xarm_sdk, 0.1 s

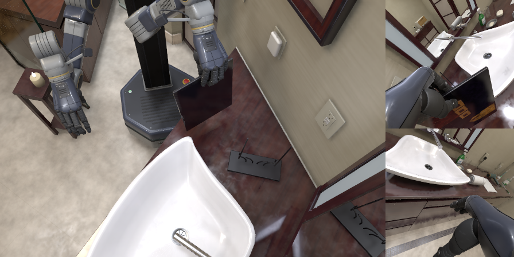R 513 -254 1020, 7 9 -99, 99 7 7, 96, tips 15 -12 123, 21 106 124, 4 106 125, -13 107 122, -28 104 102. L 554 125 1161, 9 -4 -100, -97 -22 -8, 1, tips 16 -37 124, 22 -53 127, 5 -53 125, -12 -52 120, -28 -50 109. Camera 1040 -12 1873, -43 9 -90, 20 98 0
right.set_servo_cartesian([512.9, -254.3, 1019.8, 175.7, -4.6, 94.3])
right.set_gripper_position(850)
right.move_thumb(14.9, -12.1, 123.1)
right.move_index(21.1, 105.7, 124.2)
right.move_middle(3.9, 106.3, 125.3)
right.move_ring(-12.5, 106.7, 121.6)
right.move_little(-28.2, 104.4, 102.2)
left.set_servo_cartesian([554.1, 124.8, 1160.8, -175.3, -3.3, -77.6])
left.set_gripper_position(11)
left.move_thumb(16.2, -36.9, 124.1)
left.move_index(21.6, -53.4, 126.6)
left.move_middle(4.7, -52.8, 125.3)
left.move_ring(-11.9, -52.2, 120.1)
left.move_little(-28.3, -49.8, 109.1)

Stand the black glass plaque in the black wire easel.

right.set_servo_cartesian([512.5, -254.4, 1020.5, 175.6, -4.5, 94.3])
right.move_thumb(14.9, -12.0, 123.1)
left.set_servo_cartesian([569.6, 141.8, 1171.0, -175.2, 3.9, -82.6])
left.set_gripper_position(0)
left.move_thumb(18.4, -65.4, 111.3)
left.move_index(19.0, -33.3, 117.5)
left.move_middle(4.2, -48.7, 122.6)
left.move_ring(-12.2, -51.7, 120.3)
left.move_little(-27.1, -48.3, 108.4)
